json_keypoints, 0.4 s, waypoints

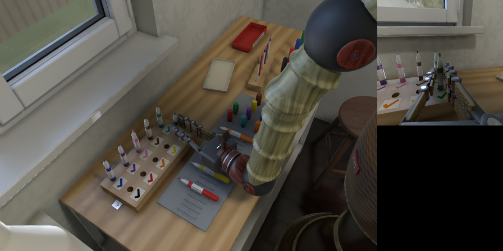R 659 -73 85, 86 -51 -3, -51 -86 2, 20. Camera 463 476 755, 19 -63 -76, -97 -23 -6
{"arm": {"points": [556.0, -11.5, 89.1, 669.2, -55.7, 85.1, 649.1, -89.7, 85.7]}}

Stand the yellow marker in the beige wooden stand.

{"arm": {"points": [540.9, 9.1, 131.7, 646.4, -40.0, 95.1, 620.7, -76.2, 96.5]}}
